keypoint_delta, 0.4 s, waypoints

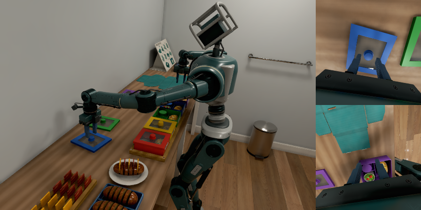R 217 588 1721, 0 100 -1, 96 0 -27, 40. L -291 671 1052, 0 100 0, 46 0 89, 42. Base. Camera 714, 3 42 91, 100 -8 0

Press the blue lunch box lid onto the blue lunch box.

R500500500 L499524500500499500500499500 B500500500
